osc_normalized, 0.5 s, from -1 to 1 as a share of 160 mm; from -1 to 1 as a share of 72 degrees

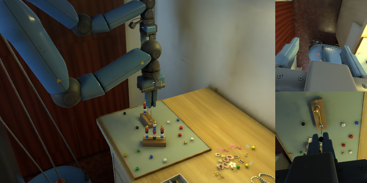R 496 -166 120, 0 0 -100, 100 5 0, 10. L 645 204 197, 0 0 -100, 0 -100 0, 94. Base. Camera 141 -957 695, 30 80 -51, 93 -37 -3

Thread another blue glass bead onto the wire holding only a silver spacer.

[0.001, -0.003, -0.063, 0.000, 0.000, 0.000, 0.84, 0.000, 0.000, 0.000, 0.000, 0.000, 0.000, -1.00, 0.000, 0.000, 0.000]
